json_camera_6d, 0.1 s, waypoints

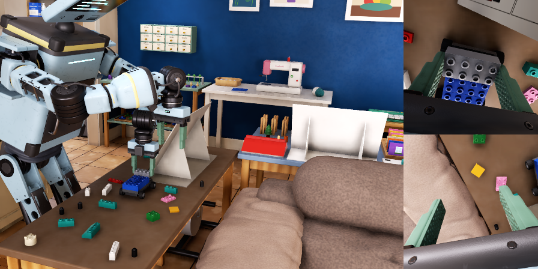R -97 26 1334, -3 96 28, -86 -16 48, 70. L -227 143 1613, -4 96 27, 95 12 -28, 62. Base. Camera 655, 4 -96 -28
{"right": {"position": [-0.097, 0.026, 1.334], "rotation": [-0.506, 0.225, -0.833, -0.862, -0.161, 0.481], "gripper": 0.070}, "left": {"position": [-0.227, 0.143, 1.613], "rotation": [0.303, -0.247, 0.920, 0.952, 0.121, -0.281], "gripper": 0.062}, "base": [0.000, 0.000, 0.000]}

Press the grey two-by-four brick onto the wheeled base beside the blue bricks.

{"right": {"position": [-0.097, 0.025, 1.333], "rotation": [-0.515, 0.224, -0.828, -0.857, -0.162, 0.489], "gripper": 0.070}, "left": {"position": [-0.226, 0.154, 1.609], "rotation": [0.289, -0.248, 0.925, 0.956, 0.117, -0.267], "gripper": 0.053}, "base": [-0.001, 0.000, 0.000]}
